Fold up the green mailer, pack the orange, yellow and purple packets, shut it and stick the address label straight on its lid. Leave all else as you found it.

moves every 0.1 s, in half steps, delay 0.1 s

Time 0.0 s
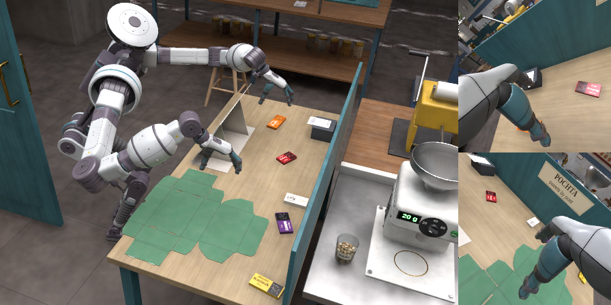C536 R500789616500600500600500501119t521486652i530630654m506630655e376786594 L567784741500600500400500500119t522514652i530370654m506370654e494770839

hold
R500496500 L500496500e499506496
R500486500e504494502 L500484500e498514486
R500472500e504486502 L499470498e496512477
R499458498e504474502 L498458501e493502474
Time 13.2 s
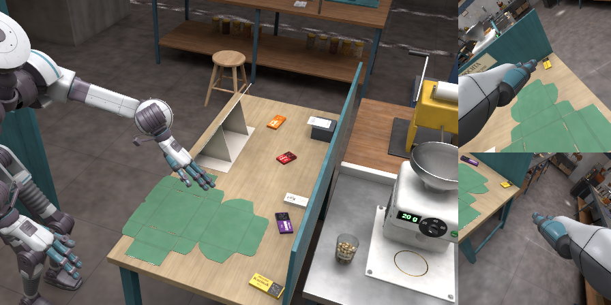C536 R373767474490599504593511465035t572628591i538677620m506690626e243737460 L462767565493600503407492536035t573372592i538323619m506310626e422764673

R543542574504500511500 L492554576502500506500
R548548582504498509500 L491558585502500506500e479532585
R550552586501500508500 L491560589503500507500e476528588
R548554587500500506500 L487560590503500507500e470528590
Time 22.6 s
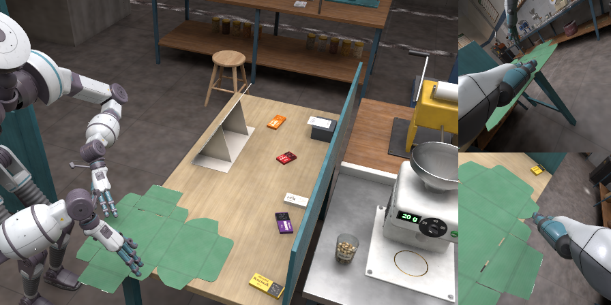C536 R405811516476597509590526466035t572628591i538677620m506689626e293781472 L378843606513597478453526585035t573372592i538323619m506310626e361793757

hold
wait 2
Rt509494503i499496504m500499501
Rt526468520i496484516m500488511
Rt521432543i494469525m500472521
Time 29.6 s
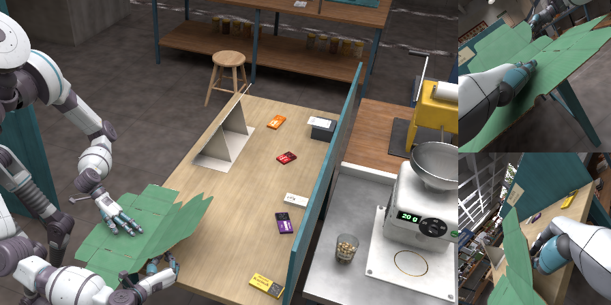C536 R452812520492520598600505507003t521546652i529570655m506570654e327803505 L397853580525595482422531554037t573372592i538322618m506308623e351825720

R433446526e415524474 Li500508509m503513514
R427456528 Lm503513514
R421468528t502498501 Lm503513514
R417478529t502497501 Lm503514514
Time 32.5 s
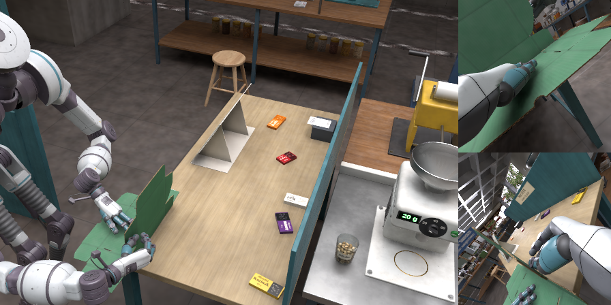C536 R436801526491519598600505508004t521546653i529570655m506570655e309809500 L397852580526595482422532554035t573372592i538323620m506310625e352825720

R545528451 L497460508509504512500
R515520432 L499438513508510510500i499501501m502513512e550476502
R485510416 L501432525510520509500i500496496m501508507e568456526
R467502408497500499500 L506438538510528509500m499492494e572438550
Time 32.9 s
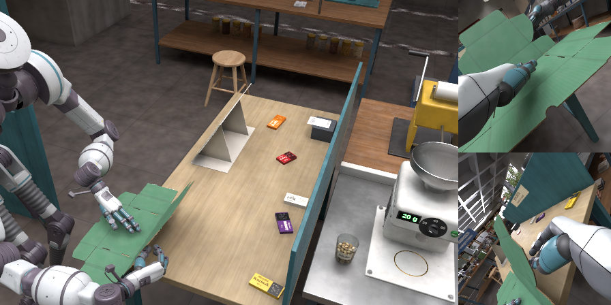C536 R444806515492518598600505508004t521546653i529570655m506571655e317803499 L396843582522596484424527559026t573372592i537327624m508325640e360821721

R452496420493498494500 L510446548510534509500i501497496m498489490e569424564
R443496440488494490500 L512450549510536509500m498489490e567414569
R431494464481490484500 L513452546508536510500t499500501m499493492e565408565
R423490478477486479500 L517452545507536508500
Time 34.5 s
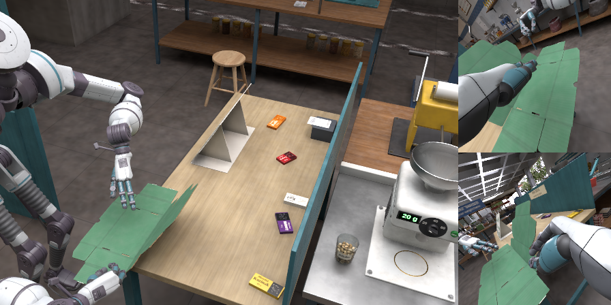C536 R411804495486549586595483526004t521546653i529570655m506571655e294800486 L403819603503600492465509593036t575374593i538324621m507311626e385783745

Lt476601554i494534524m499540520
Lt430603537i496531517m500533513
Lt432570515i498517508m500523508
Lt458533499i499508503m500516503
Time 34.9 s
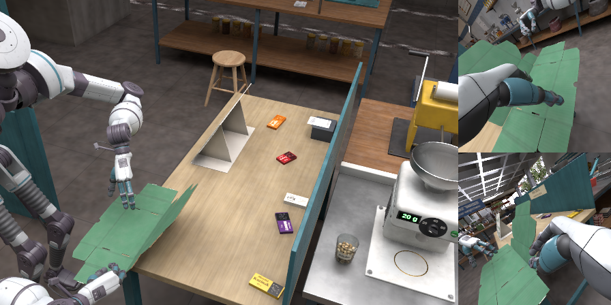C536 R411804495486549586595483526004t521546653i529570655m506571655e294800486 L403819603503600492466509593100t565478653i531362650m506354651e385783745

Lt483512497i500503501
R498500501499500498500 L502500499500502500500
R489500506492500490500 L511498494507510502500t498503499
R481498512487498482500 L518492487513518501500
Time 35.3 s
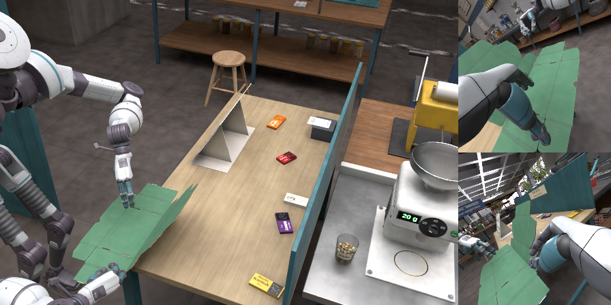C536 R411804495486549586595483526004t521546653i529570655m506571655e294800486 L403819603503600492466509594119t521513652i530370653m506370654e385783745

R473498514480498476500 L526488479518526502500
R470500516477498472500 L531486475520530501500
R466498517476498471500 L534484472522532502500
R465498520476498471500 L535482469522530502500
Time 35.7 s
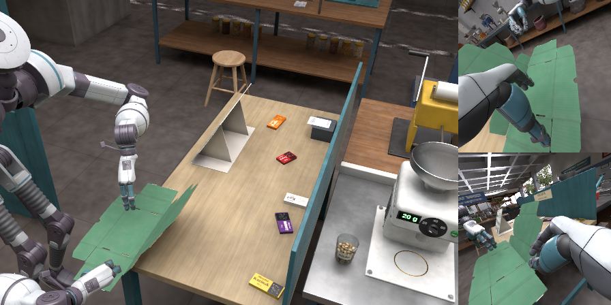C536 R406804498494562578591471530004t521546653i529570655m506571655e285802486 L408817599502600503482498598119t521514652i530371653m506370654e394781736

R465498520478498470500 L535484468522530502500
R464500518478496470500 L534486466522532502500
R464500518476496471500 L530494467524530502500
R465500520476498471500 L527504469526526501500
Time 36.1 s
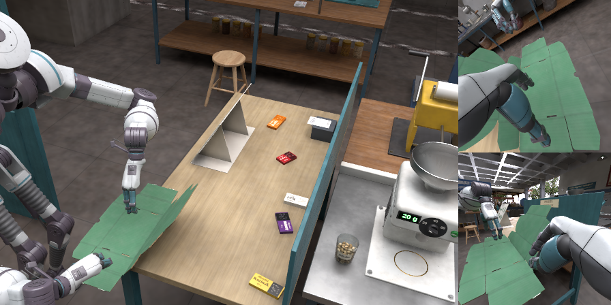C536 R400804501508574567583458537004t521546653i529570655m506571655e274805488 L415814594503598518505482598119t521514652i530371653m506370654e406778720

R465500520476498471500 L516532475527516498500
R465500520478496470500 L507554480525508497500
R465500520476496471500 L502562489518502497500
R465502520476496471500 L502552495511500496500
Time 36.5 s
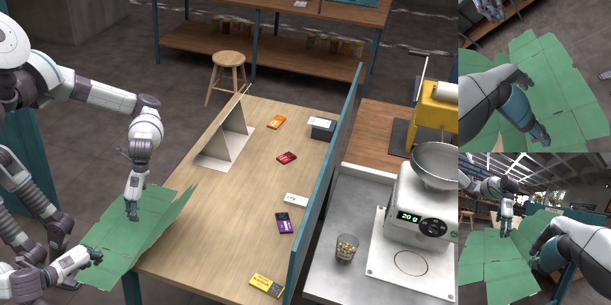C536 R393805505524582553572449547004t521546653i529570655m506571655e262809492 L419819589506593535518464592119t521514652i530371653m506370654e412777704

R464502522476498471500 L500538500506500498500
R464502522478498470500 L498528501
R465502520476496471500 L498518501m500499501e499500503
R467504519476496471500 L499518503
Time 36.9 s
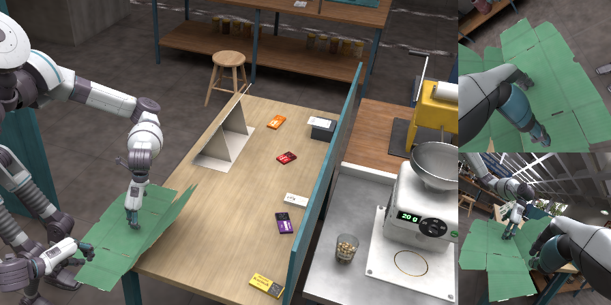C536 R386805508541582539560443557004t521546653i529570655m506571655e251813499 L419827588508592539517460590119t521514652i530371653m506372653e412779701

R467506519476496471500 L501516504i500499500m501496501
R467508519476498471500 Lm501494501
R467506519476498471500 Lm500493501
R467506519477496472500 Lm500492501
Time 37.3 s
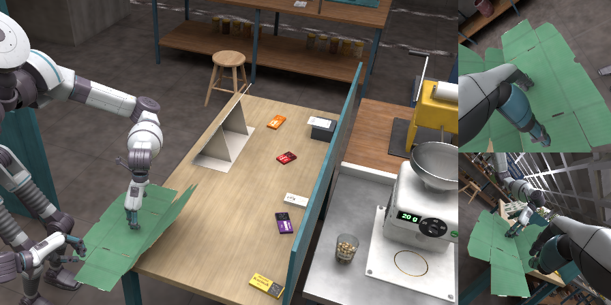C536 R379806512560576523545443569004t521546653i529570655m506571655e238819512 L419827587508593537517462591119t521514652i530370653m506374654e412779702

R468506518477496472500 Lm500491500
R469508520476498471500 Lm500490500
R470516533475498473500
R472524545473500478500 Lm499489500
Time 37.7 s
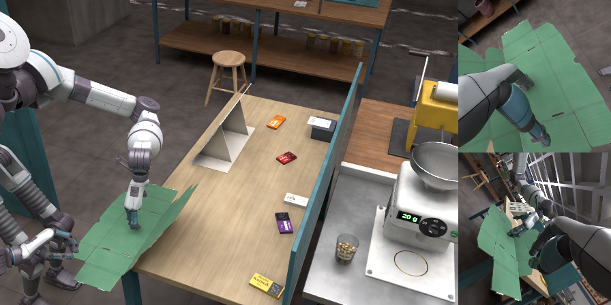C536 R372806516575565512532448579004t521546653i529570655m506571655e229823526 L419827588508593537517462591119t521514652i530370653m506374655e412779702

R474534561468502482500 Lm499488499
R475540574465504486500 Lm499488499
R476544582463506488500 Lm499487499
R477546581465506488500 Lm499486499
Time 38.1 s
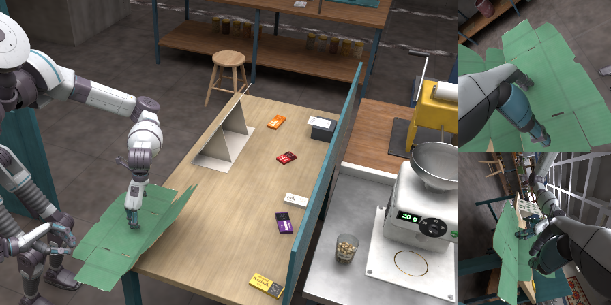C536 R368812527582557498528462588004t521546653i529570655m506571655e220825539 L419827588508593537517462591119t521514652i530370653m506373655e412779702

R477548581465506488500
R477548579465506488500e442486616 Lm499485498
R475548580465506488500e443478620 Lm499485498
R479550579466504489500e436464586 Lm499484498
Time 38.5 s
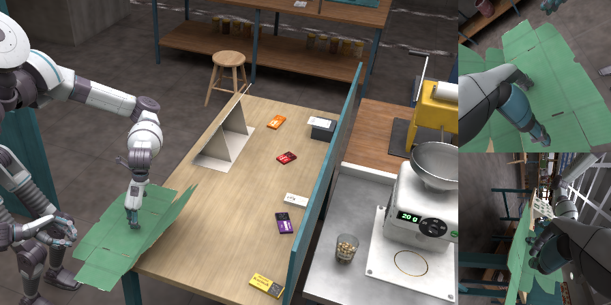C536 R363821543587546480530483594004t521546653i529570655m506571655e208823562 L419827588508593537517462591119t521514652i530370653m506373655e412779702

R489562573473504491500e443460547
R501572564483502494500e458468507 Lm499483497
R512584553e481486484
R524584540498498501500e507504485
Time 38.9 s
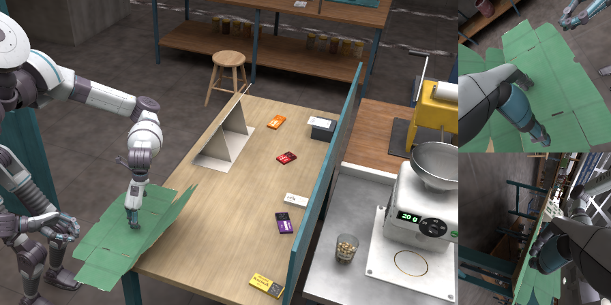C536 R360832557589535469533499594004t521546653i529570655m506571655e197816575 L419827588508593537517462591119t521514652i530370653m506372655e412779702

R538566522e532524494 Lm498482497
R549540505e546534497
R549522494e550536496 Lm498481496
R543514490e544530496
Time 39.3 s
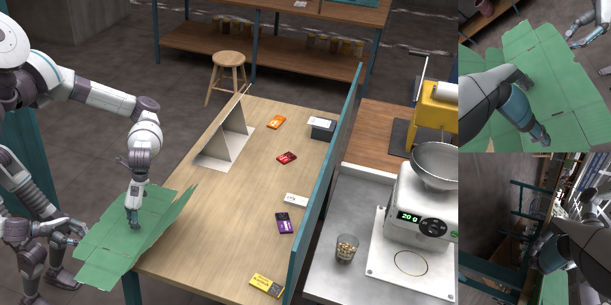C536 R367845563589534469533501594004t521546653i529570655m506571655e202820574 L419827588508593537517462591119t521514652i530370653m506372655e412779702

R527508492e527518498 Lm498481496
Re510508498 Lm498480496
hold
Lm498480496
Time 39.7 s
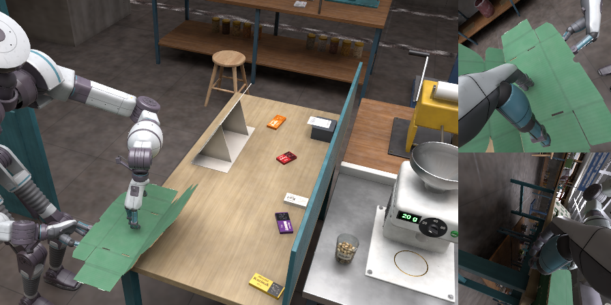C536 R373847562589534469532500595004t521546653i529570655m506571655e208824573 L419827588508593537517462591119t521514652i530370653m506372655e412779702

Lm498479496
hold
R504502499
R505504496 Lm498479495
Lm498478495
hold
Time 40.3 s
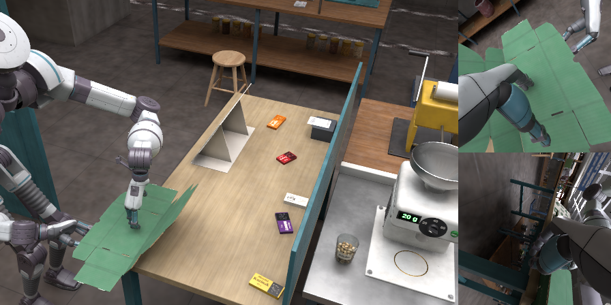C536 R373847562589534469532500595004t521546653i529570655m506571655e208824573 L419827588508593537517462591119t521514652i530370653m506371654e412779702

hold
hold
Lm498478495
hold
Lm498477495
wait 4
Lm498476495
hold
hold
hold
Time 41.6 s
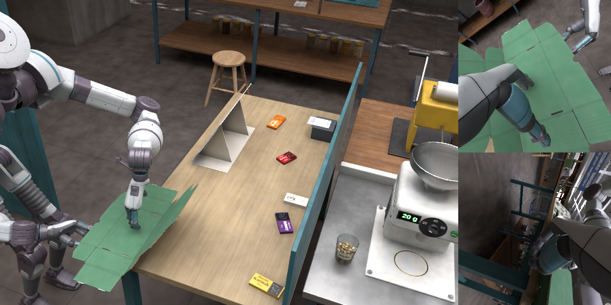C536 R373847562589534469532500595004t521546653i529570655m506571655e208824573 L419827588508593537517462591119t521514652i530370653m506369654e412779702

hold
R496486501501500502500 Lm498479495
R491468504502500506500e490492491
R489450504504500511500e495496482
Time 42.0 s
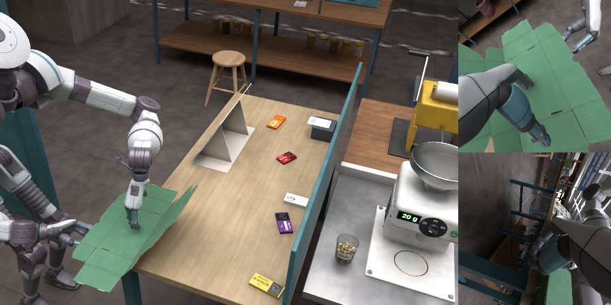C536 R372845562589535470532500595004t521546653i529570655m506571655e208824573 L419827588508593537517463591119t521514652i530370653m506368654e412779703

R494442502506500517500
R505438496508500521500e538524492 Lm498481495
R517436494508500521500e553530460 Lm498482496
R528438489508502521500e574536448
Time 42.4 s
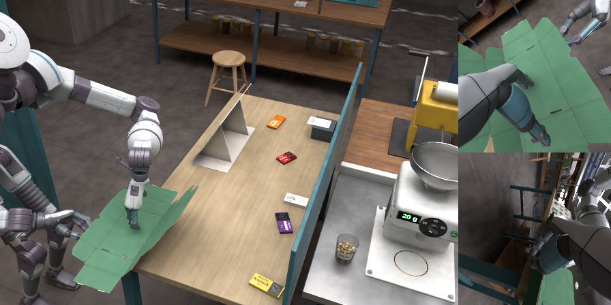C536 R372832562583549472532501595004t521546653i529570655m506570654e213827568 L419827588508593536517463591119t521514652i530370653m505366654e412779703

R536444486509502522500m499500500e594542454 Lm498484497
R545450483510500520500e613544459 Lm499485497
R553460482510500520500e622540456 Lm501488497
R561472479508500521500m499502501e626534454 Lm502490498
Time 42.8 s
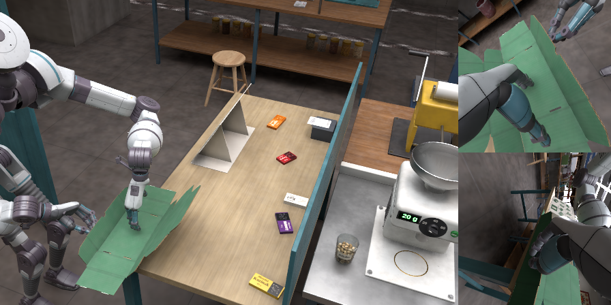C536 R377824560575560474533500595003t521546653i529570655m506569654e228833561 L420826588508593536517463591119t521514652i530370653m503363653e412779703

R564482478508500521500e626524454 Lm502492499
R566498477508500521500m500502501e617518458 Lm503493499
R562508478507500519500m500502501e604510463 L496520501m503495500
R552514480506500517500e582506473 L492520501511494502500m504496500
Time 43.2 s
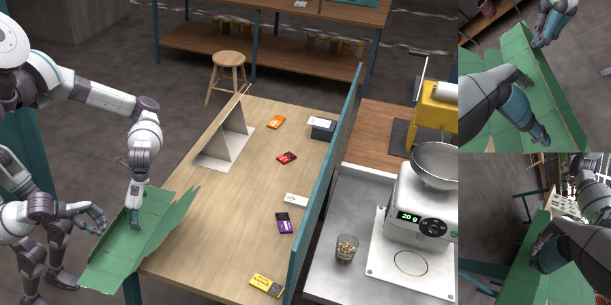C536 R389821556566572477533500594003t521546653i529570655m505569654e252839552 L420827588508593536516463592119t521514652i530370653m504363653e412779703

R539514485505500513500m500502501 L487518501511486502500m504497501
R524512491503500507500m500502501 L480518499514476503500m504498501
L476518498514470503500m504498501
L473518497512464504500m504499501
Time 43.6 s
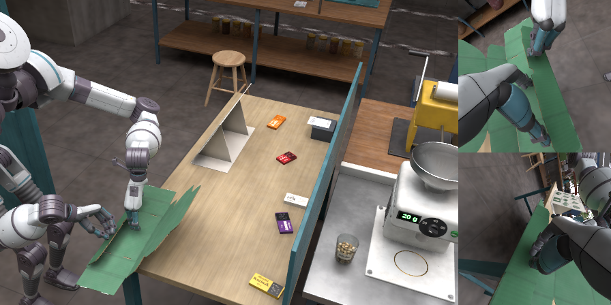C536 R395823554560577479533500594004t521546653i529570655m506570654e265839548 L417826587503593538504462592119t521514652i530370653m504365654e411780702

Rm500502501 L471520498510464503500m504499501
L473520497508464503500m504500501
L473522497503464503500m504500501
L473524497501464504500m503501501
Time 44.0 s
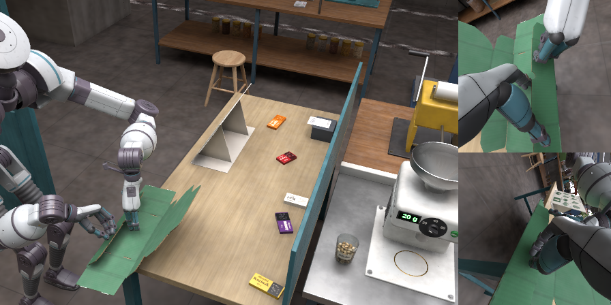C536 R395823554560577479533500594004t521546653i529570655m506570654e265839548 L412827585493593536479463591119t521514652i530370653m506366654e409783702

L473524497499464503500
Rm500503502 L473524495498466501500m502501501
R501502502 L474524495496468501500e484522502
R489498504499500496500 L479522495499474503500
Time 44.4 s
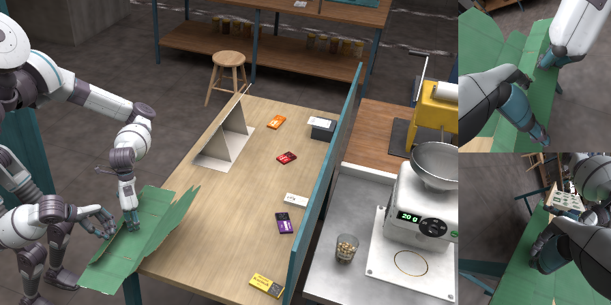C536 R395823554560577479533500594004t521546653i529570655m506570655e265839548 L407828583487596525453472584119t521514652i530370653m507368654e405789705

R476494509496500491500 L485520499501482502500m501501501
R461494515494500485500e433498526 L489518500504490505500
R450494519493498481500e411494536 Lm501501502
R443504519493498481500e392488543
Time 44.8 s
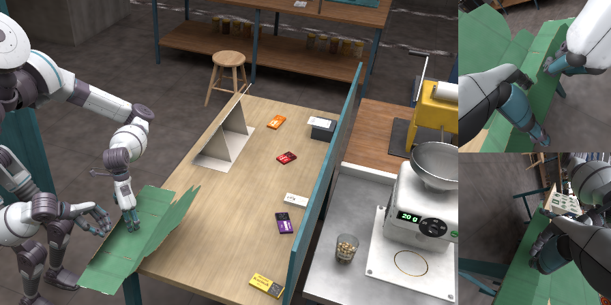C536 R389821556566572477533500594004t521546653i529570655m506571655e257839550 L405829582486597521445475580119t521514652i530370653m506369654e403791705

R442512518493500481500m500501500e384480544 L495516504507502506500m501501502
R451520517495500482500e392476541
R460520513494500485500m500499499e408476535
R477514507496500491500m500498499 Lm501502501
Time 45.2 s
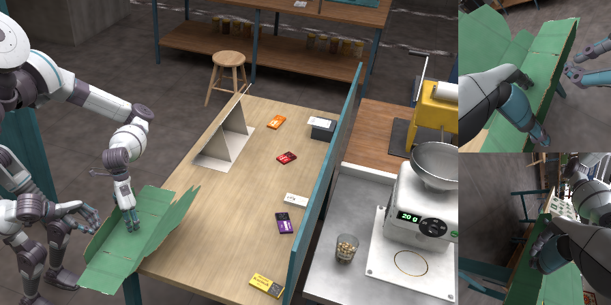C536 R378823560575562474533500595005t521546653i529570655m506572655e235836559 L405829582487597521445475580119t521514652i530370653m506368655e403791705

hold
R502502499 Lt500499500
hold
Lm501502501
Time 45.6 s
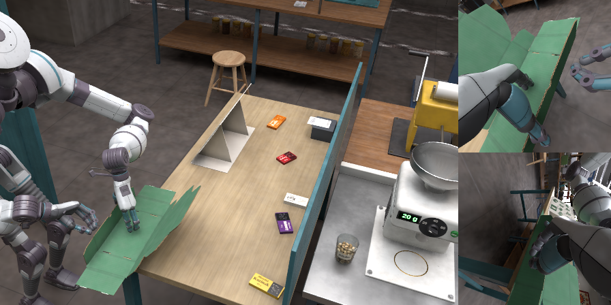C536 R376824560576559473533500594004t521546653i529570655m506571655e228833562 L405829582487597521445475580119t522514652i530370653m506369654e403791705

hold
hold
R503502501 Lm501503501
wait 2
R500500500 Lt499499500m500503502
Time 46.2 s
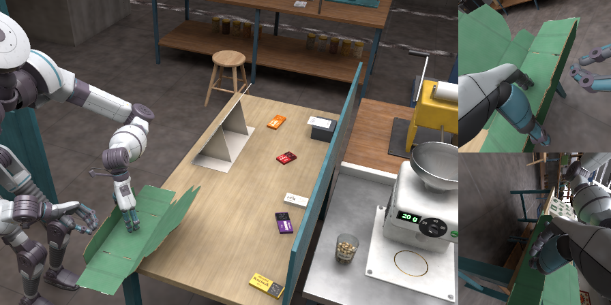C536 R377824561576559473533500594004t521546653i529570655m506571655e228833562 L405829582487597521445475580119t522514651i530370653m506369654e403791705

hold
Lt500498500
Lt500497500
Lt500495501
Lt500497501
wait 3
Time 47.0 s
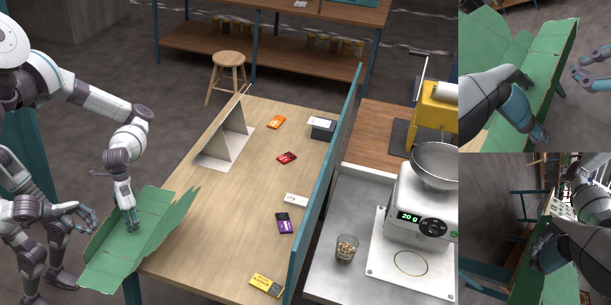C536 R376824561576559474533500594004t521546653i529570655m506571655e228833562 L405829582487597521446475580119t522510652i530370653m506370654e403791705

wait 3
Lt500498500
hold
Lt500498500
Lt500497501
hold
hold
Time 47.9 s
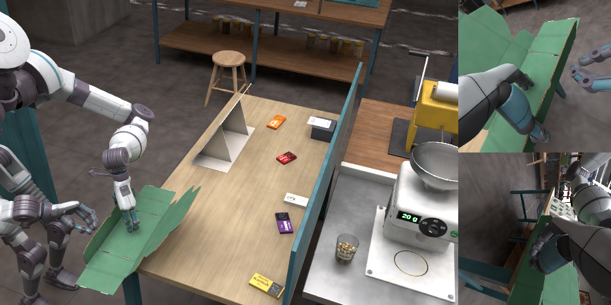C536 R376824561576559474533500594004t521546653i529570655m506571655e228833562 L405829582487597521446475580118t522508652i530370653m506370655e403791705

Lt499499500
hold
Lt499499500
Lt499500500
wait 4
Lt500500499
Lt501500500
Lt501497501
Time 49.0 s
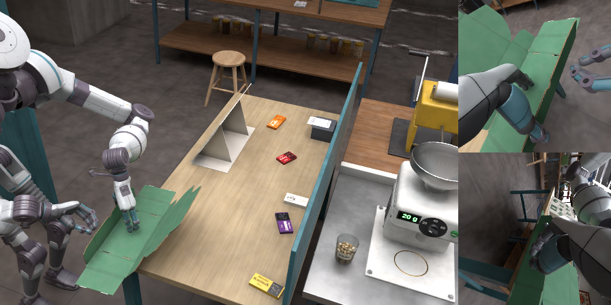C536 R376824561576559474533500594004t521546653i529570655m506571655e228833562 L405829582487597521446475580119t522509652i530370653m506370655e403791705

Lt500499501
hold
hold
hold
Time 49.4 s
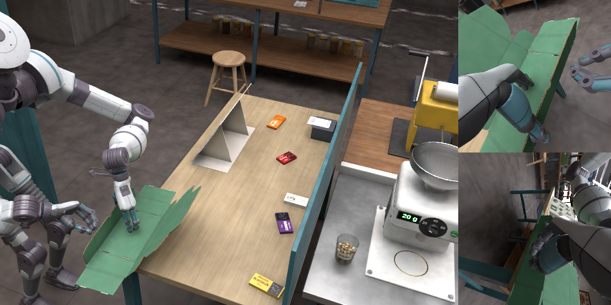C536 R376824561576559474533500594004t521546653i529570655m506571655e228833562 L405829582487597521446475580119t522509653i530370653m506370655e403791705

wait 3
Lt499499500
Lm500502501
hold
hold
Lt500498500
hold
Rt500499501i500501500m500501500 Lt500498501
R498500490506504500500t500495501i500505500m500504500 L500516506t500501500
R496498478514512497500t501492500i500508500m500508500 L504516509507502508500t499500500
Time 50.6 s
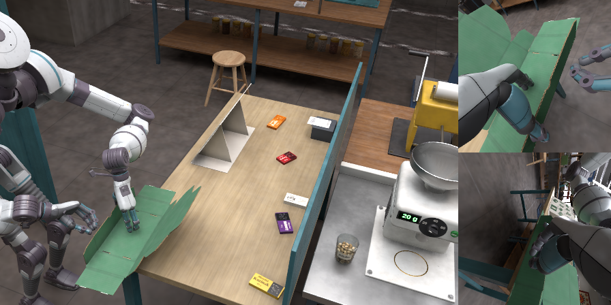C536 R376824561576559474533500594005t521545653i529571655m506571655e228833562 L405829582487597521446475580118t522508653i530370653m506370654e403791705

R492496467522518496500t501490500i500510500m500510500 L508516514t500498500
R490494461528522494500t500489500i500511500m500511500e465486503 L511516517
R488492457529524493500t500489500i500511500m500511500e459482494 L513516518507502506500t499500500m499503501
R489494453529524493500t500492500e466486511 L513516518m498503501
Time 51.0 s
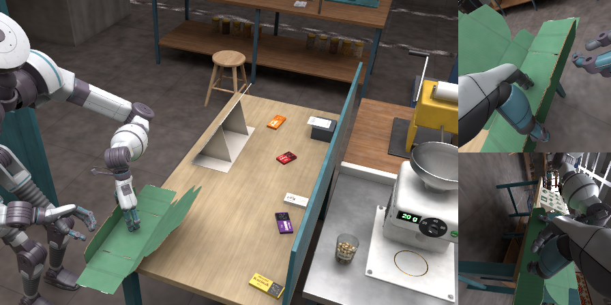C536 R374823552574562474546480586033t521531653i529585655m506585654e222831563 L407829584487597521448475582118t523508652i530370653m508370654e403790708

R489496449531524490500e472488523 L513516518508502505500
R490498446531524491500e461480500 L513516517m498502502
R489498442531524491500e462478491 L510516515507502506500t500499500m497502502
R488496440528522489500e472484506 L510516515
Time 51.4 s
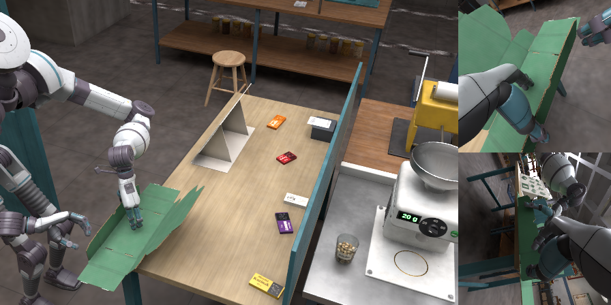C536 R372822543574563475556462573041t521527653i529589655m506589654e217829565 L409829586488597522449475582119t522509652i530370653m507371654e403789709

R489500442530522489500
R492498445530524489500e484494521 L506516511m497501501
R491498443528524489500e476486498 Lm497500501
R489498442528524489500e479488502 L503516507
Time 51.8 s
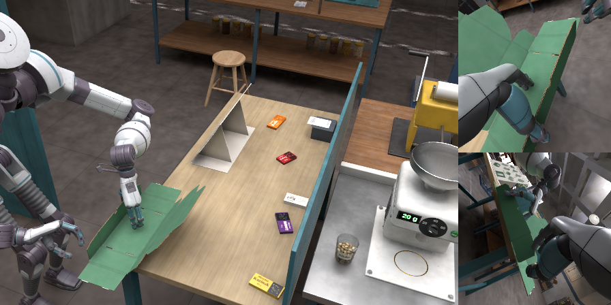C536 R369821530575562478564441550041t521527653i529589655m506589654e211826566 L410829587488597521450475583118t522508652i530370653m507371654e403788711

R492498445529522491500e495498515 L502516506508498505500t499499500m496500501
R496500450530520495500e504502511
R509498462529512502500e510502475 Lm497499501
R522498473530506512500e526510456
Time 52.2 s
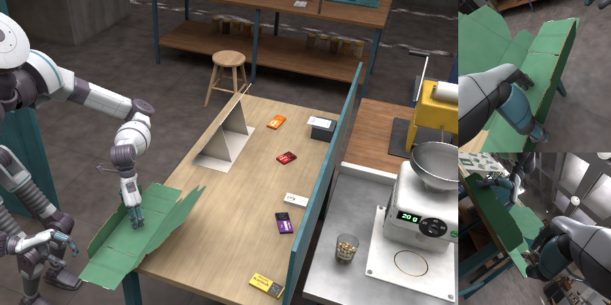C536 R367820521575563480566431530041t521527653i529589655m506589654e210825567 L410829587488597522450475583117t522508652i530370653m506371654e403788711

R531498480531500518500e551522453 Lt500499501
R537496484531496520500e564528454 Lm497499501
R538498488530494523500 Lt500499500
R538498488531496525500 Lt500499500m497498501
